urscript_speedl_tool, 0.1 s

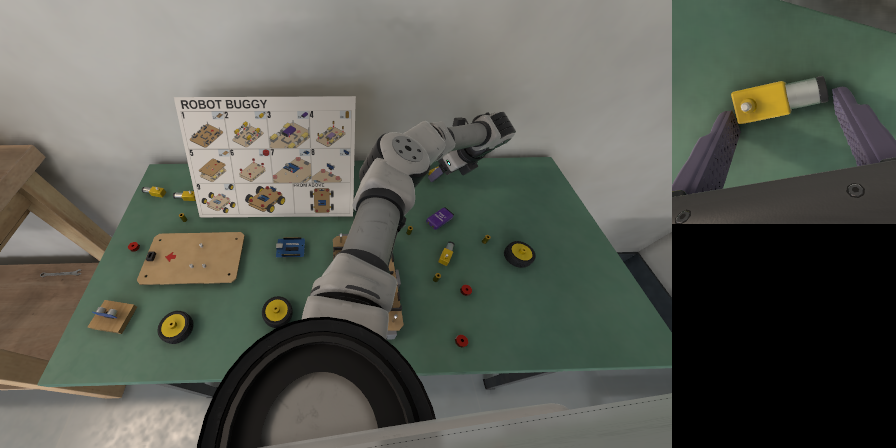R 325 619 637, -19 92 34, 86 -1 51, 71. Base. Head -7 54. Camera 634, 0 81 58, 100 0 0

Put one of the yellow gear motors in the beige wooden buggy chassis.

speedl(in_tool([0.000, 0.000, 0.000, 0.00, 0.00, 0.00]), a=5)
rq_move(121)
set_base([0.000, 0.000, 0.00])
set_head([0.00, 0.00])
